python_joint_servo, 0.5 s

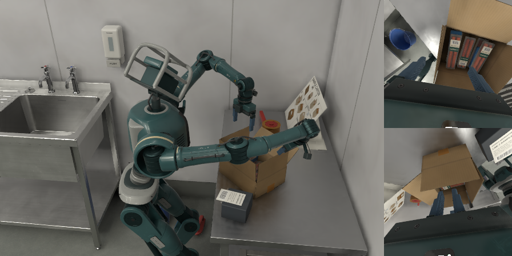R joints 98 5 -92 28 -50 103 82, 569 -43 254, -34 46 -82, -80 -60 -1, 20. L joints 130 42 -118 107 -62 84 94, 418 186 258, -1 1 -100, 61 -79 -2, 104. Torso joints 369. Base. Camera 241 -1377 1174, -4 86 -52, 100 3 -2
right.servo_j([1.716, 0.087, -1.611, 0.483, -0.869, 1.801, 1.426])
right.gripper.move(0.020)
left.servo_j([2.272, 0.731, -2.060, 1.876, -1.078, 1.463, 1.644])
left.gripper.move(0.104)
torso.move(0.369)
base.move(0.000, 0.000, 0.000)

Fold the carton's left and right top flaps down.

right.servo_j([1.629, 0.171, -1.628, 0.675, -0.895, 1.654, 1.474])
left.servo_j([2.177, 0.755, -2.107, 1.936, -1.184, 1.355, 1.663])
